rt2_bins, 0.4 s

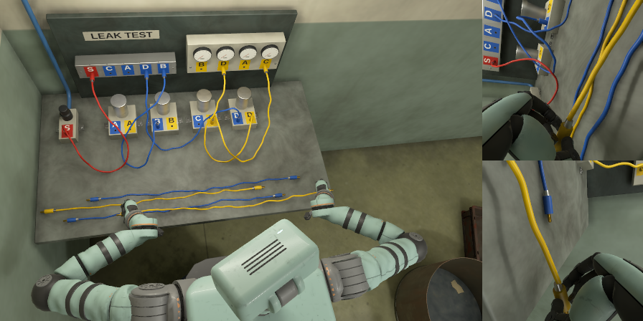R 362 -421 49, 2 -62 -78, 100 3 0, 0, tips 15 27 90, 16 49 91, 5 30 64. L 372 333 55, 2 50 -87, -100 0 -3, 0, tips 16 -29 90, 15 -49 91, 5 -28 67. Base. Camera -21 173 1340, 38 -20 -90, -18 -97 14

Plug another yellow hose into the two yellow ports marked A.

0 158 153 160 136 125 174 255 128 128 128 128 128 128 128 128 128 154 118 136 77 108 152 255 128 128 128 128 128 128 128 128 128 128 128 128
